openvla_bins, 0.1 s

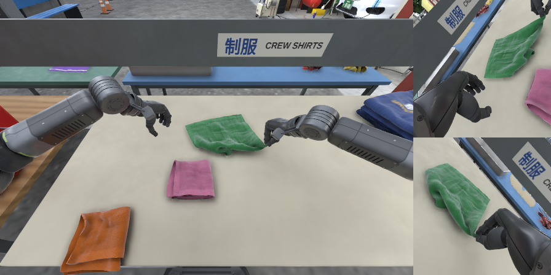R 241 17 627, 0 65 76, -33 -72 61, 0, tips 15 39 125, 22 51 126, 5 49 125, -12 47 122, -28 49 109. L -167 -34 589, 0 67 75, -52 64 -57, 43, tips 15 -18 124, 21 -76 125, 4 -76 125, -12 -76 121, -28 -78 109. Base. Head 0 45. Camera 1356, 0 -66 -75

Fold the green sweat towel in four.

134 130 126 128 127 128 1 128 128 128 128 128 128 128 128 128 128 128 128 128 128 128 130 128 128 128 127 127 114 128 128 128 128 128 128 128 128 128 128 128 128 128 128 128 128 128 128 128 128
